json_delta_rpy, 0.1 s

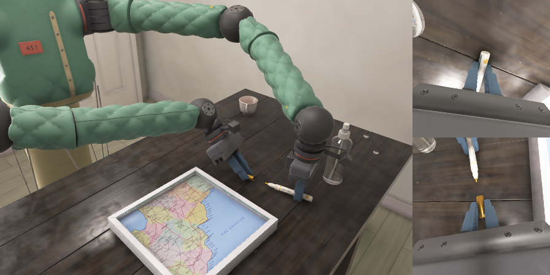R 861 289 917, 65 24 -72, 35 -94 0, 14. L 1007 345 913, 0 0 -100, 34 -94 0, 14. Camera 1365 -247 1494, -67 52 -53, 62 79 0

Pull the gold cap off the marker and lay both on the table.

{"right": {"grip": 0.33}, "left": {"grip": 0.32}}
